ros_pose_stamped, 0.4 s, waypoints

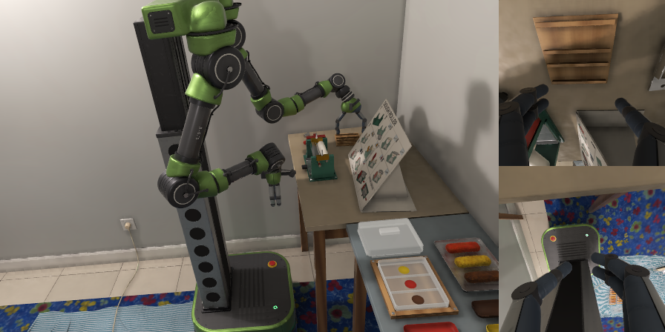R 202 -78 815, -1 -4 -100, 0 -100 4, 28, tips 0 -24 146, 12 22 147, -12 22 147. L 587 336 874, -6 -26 -96, 97 -24 1, 98, tips 0 58 145, 12 -57 147, -12 -57 147. Base. Camera 205 -1260 1659, -6 86 -50, 99 0 -12
right_pose: {position: {x: 0.2023, y: -0.0784, z: 0.8154}, orientation: {x: 1.000, y: -0.002, z: -0.004, w: 0.018}}
right_gripper: {position: 0.0284}
right_thumb: {thumb_x: 0.0000, thumb_y: -0.0235, thumb_z: 0.1458}
right_index: {index_x: 0.0115, index_y: 0.0218, index_z: 0.1468}
right_middle: {middle_x: -0.0115, middle_y: 0.0223, middle_z: 0.1469}
left_pose: {position: {x: 0.5868, y: 0.3359, z: 0.8736}, orientation: {x: 0.781, y: 0.609, z: -0.103, w: 0.086}}
left_gripper: {position: 0.0981}
left_thumb: {thumb_x: 0.0000, thumb_y: 0.0584, thumb_z: 0.1452}
left_index: {index_x: 0.0115, index_y: -0.0567, index_z: 0.1469}
left_middle: {middle_x: -0.0115, middle_y: -0.0570, middle_z: 0.1469}
base: {forward: 0.0000, left: 0.0000, turn_left: 0.000}

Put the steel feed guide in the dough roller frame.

right_pose: {position: {x: 0.2024, y: -0.0783, z: 0.8151}, orientation: {x: 1.000, y: -0.002, z: -0.004, w: 0.018}}
right_gripper: {position: 0.0287}
right_thumb: {thumb_x: 0.0000, thumb_y: -0.0233, thumb_z: 0.1458}
right_index: {index_x: 0.0115, index_y: 0.0219, index_z: 0.1468}
right_middle: {middle_x: -0.0115, middle_y: 0.0224, middle_z: 0.1468}
left_pose: {position: {x: 0.6521, y: 0.3487, z: 0.8665}, orientation: {x: 0.754, y: 0.651, z: -0.049, w: 0.067}}
left_gripper: {position: 0.0669}
left_thumb: {thumb_x: 0.0000, thumb_y: 0.0414, thumb_z: 0.1460}
left_index: {index_x: 0.0115, index_y: -0.0402, index_z: 0.1469}
left_middle: {middle_x: -0.0115, middle_y: -0.0400, middle_z: 0.1469}
base: {forward: 0.0000, left: 0.0001, turn_left: 0.000}
